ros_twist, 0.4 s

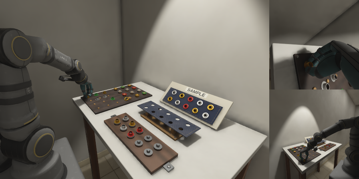R 335 313 13, 0 0 -100, 76 65 0, 11, tips 13 27 104, 18 50 105, 4 50 105. Base. Camera 106 -458 359, 54 75 -38, 81 -58 0

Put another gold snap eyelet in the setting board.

twist: {linear: {x: 0.000, y: -0.015, z: 0.060}, angular: {x: 0.00, y: 0.00, z: 0.00}}
gripper: {position: 0.000}
thumb: {thumb_x: 0.000, thumb_y: 0.000, thumb_z: 0.000}
index: {index_x: 0.000, index_y: 0.000, index_z: 0.000}
middle: {middle_x: 0.000, middle_y: 0.000, middle_z: 0.000}
cmd_vel: {linear: {x: 0.000, y: 0.000}, angular: {z: 0.000}}
